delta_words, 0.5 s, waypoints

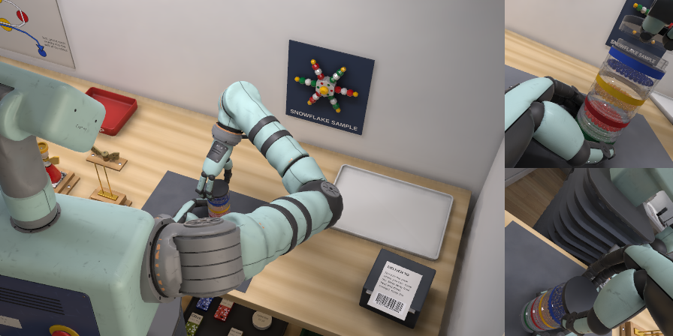R -83 1023 866, 0 100 0, -62 0 -78, 44, tips 13 9 104, 18 65 105, 3 66 105. L -86 1134 869, 94 34 -4, -5 1 -100, 43, tips 13 -12 104, 18 -67 105, 4 -68 105. Base. Camera 1154, -1 74 67, 100 1 0

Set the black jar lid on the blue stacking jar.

R left 1 down 11 near 1 cw 18 close 15t503533491i499479494m501487496 L down 2 away 1 tipaway 0 close 15t502462487i499525493m500514497 B500500500
